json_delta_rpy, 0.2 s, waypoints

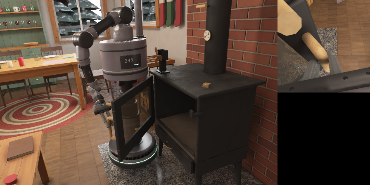R 338 -227 657, 69 17 -71, 24 -97 0, 22. Camera 1407 -395 1249, -89 31 -35, 35 93 -7

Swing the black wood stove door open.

{"arm": {"position": {"x": -37.2, "y": -23.5, "z": -2.9}, "rotation": {"roll": -0.1, "pitch": 0.5, "yaw": -4.6}, "grip": 0.15}}
